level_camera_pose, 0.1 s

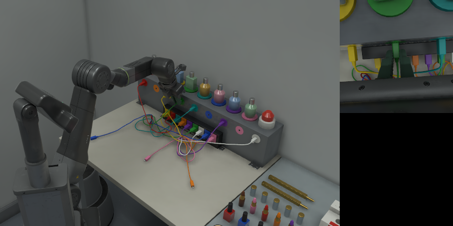R 55 932 1501, 29 91 31, 73 0 -68, 11. Base. Camera 1068, 1 55 83, 100 -2 0
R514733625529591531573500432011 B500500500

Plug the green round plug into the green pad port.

R514733625529591531573500432027
